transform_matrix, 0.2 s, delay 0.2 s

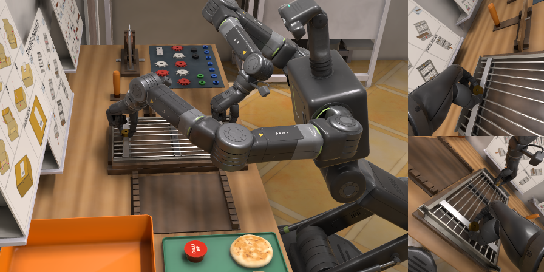R 371 2 883, -1 0 -100, 98 18 -1, 12, tips 15 27 124, 15 64 125, 7 45 62, -10 43 56, -22 42 51. L 669 5 884, 0 1 -100, -69 73 0, 11, tips 16 -29 124, 15 -65 125, 7 -45 63, -10 -43 56, -22 -42 51. Base. Camera 638 1454 1803, -12 -83 -54, -99 11 5
right matrix: -0.181 0.984 -0.006 0.371 0.984 0.181 0.002 0.002 0.003 -0.005 -1.000 0.883; gripper: 0.012; thumb: 0.015 0.027 0.124; index: 0.015 0.064 0.125; middle: 0.007 0.045 0.062; ring: -0.010 0.043 0.056; little: -0.022 0.042 0.051
left matrix: -0.727 -0.686 -0.001 0.669 -0.686 0.727 0.005 0.005 -0.003 0.004 -1.000 0.884; gripper: 0.011; thumb: 0.016 -0.029 0.124; index: 0.015 -0.065 0.125; middle: 0.007 -0.045 0.063; ring: -0.010 -0.043 0.056; little: -0.022 -0.042 0.051
base: 0.000 0.000 0.000

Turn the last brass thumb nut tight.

right matrix: 0.429 0.903 0.003 0.370 0.903 -0.429 -0.001 0.002 0.000 0.003 -1.000 0.883; gripper: 0.000; thumb: 0.015 0.032 0.123; index: 0.016 0.060 0.124; ring: -0.010 0.044 0.055; little: -0.021 0.041 0.051
left matrix: -0.991 -0.132 -0.003 0.670 -0.132 0.991 0.003 0.005 0.002 0.004 -1.000 0.885; gripper: 0.000; thumb: 0.016 -0.034 0.123; index: 0.016 -0.059 0.124; middle: 0.006 -0.045 0.063; little: -0.021 -0.041 0.051
